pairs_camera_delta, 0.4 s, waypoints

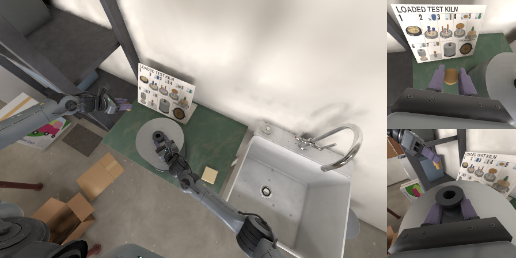R -175 45 797, -54 -60 59, 83 -52 23, 41. L -354 -132 829, 50 -12 86, 68 67 -30, 34. Base. Head 20 66. Camera 1020, 0 -41 -91

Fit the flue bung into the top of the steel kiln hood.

R: position x=+0 y=-1 z=-1 rotation rx=+0.3 ry=-0.1 rz=+0.1 grip=-12 | L: position x=+0 y=-1 z=+0 grip=-9 | base forward=+0 left=+0 turn_left=+0.0 | head pan=-0.1 tilt=+0.0
